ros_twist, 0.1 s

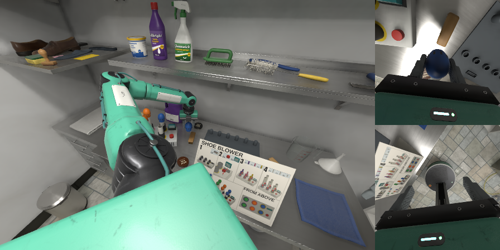R 500 -38 458, 0 0 -100, 0 -100 0, 110. L 379 680 174, 0 0 -100, 90 -44 0, 48. Base. Head 65 40. Camera 91 80 756, 32 69 -65, 91 -42 0

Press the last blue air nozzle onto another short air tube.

right_twist: {linear: {x: 0.000, y: 0.000, z: 0.000}, angular: {x: 0.00, y: 0.00, z: 0.00}}
right_gripper: {position: 0.110}
left_twist: {linear: {x: -0.212, y: 0.113, z: 0.043}, angular: {x: 0.01, y: 0.00, z: 0.12}}
left_gripper: {position: 0.038}
cmd_vel: {linear: {x: 0.000, y: 0.000}, angular: {z: 0.00}}
head: {pan: 0.00, tilt: 0.00}
